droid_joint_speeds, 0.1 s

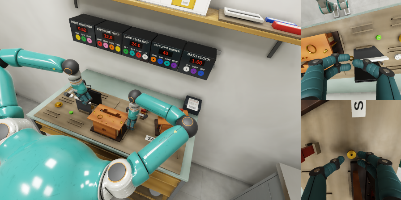R joints 120 65 -82 114 101 -84 -105, 458 -130 53, 1 -1 -100, -100 0 -1, 31, tips 0 -25 146, 12 24 146, -12 24 146. L joints 153 79 -101 124 -61 78 147, 406 155 168, 8 -7 -99, 25 97 -5, 3, tips 0 12 130, 12 -10 131, -12 -6 129. Torso joints 379. Base. Camera -101 -327 823, 72 15 -68, 32 -94 13

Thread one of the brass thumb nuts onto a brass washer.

[0.00, -0.01, 0.00, 0.00, 0.00, 0.00, 0.01, 0.75, 0.000, 0.000, 0.000, 0.000, 0.000, 0.000, 0.000, 0.000, 0.000, 0.12, -0.57, 0.12, -0.19, 0.24, -0.13, -0.49, 1.00, 0.000, 0.000, 0.000, 0.000, 0.000, 0.000, 0.000, 0.000, 0.000, 0.001, 0.000, 0.000, 0.00]
